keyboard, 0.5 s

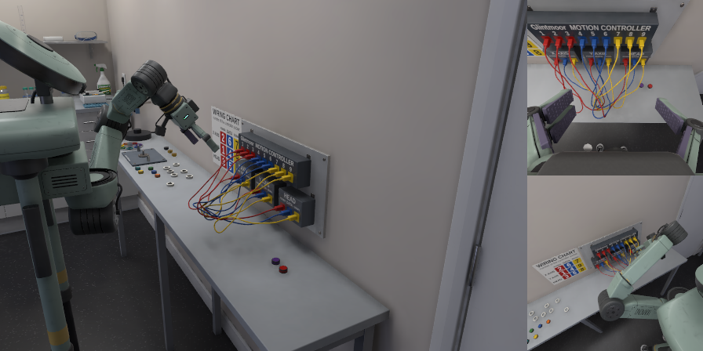R -157 329 1168, 54 79 30, 49 0 -87, 120. Base. Camera 678, 0 34 94, 100 -1 0

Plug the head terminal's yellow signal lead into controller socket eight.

esc
